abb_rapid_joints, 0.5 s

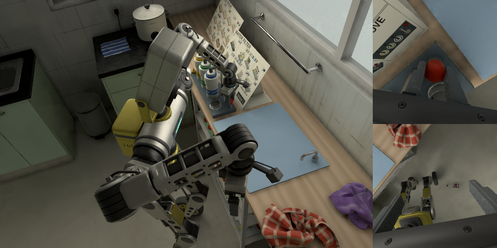R joints -16 138 43 92 -42 102 -147, 368 -270 479, 0 0 -100, 0 -100 0, 110. L joints 43 111 -80 119 -93 52 -10, 223 485 76, 1 0 -100, -36 -93 0, 30. Torso joints 446. Base. Camera 412 -639 1158, -26 63 -74, 96 26 -12
T_ROB_R: MoveAbsJ [-16.0,138.0,43.2,92.4,-42.3,102.0,-146.7], vmax, fine, tool0;
T_ROB_R: g_MoveTo 110.0;
T_ROB_L: MoveAbsJ [42.8,110.5,-79.6,118.8,-93.3,52.1,-10.1], vmax, fine, tool0;
T_ROB_L: g_MoveTo 30.3;
Set_torso [446.2];
Set_base [0.0,0.0,0.0];

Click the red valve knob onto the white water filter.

T_ROB_R: MoveAbsJ [-16.4,138.7,43.4,91.9,-42.0,102.0,-146.6], vmax, fine, tool0;
T_ROB_L: MoveAbsJ [41.7,108.3,-81.3,116.9,-94.7,49.9,-9.6], vmax, fine, tool0;
T_ROB_L: g_MoveTo 0.0;
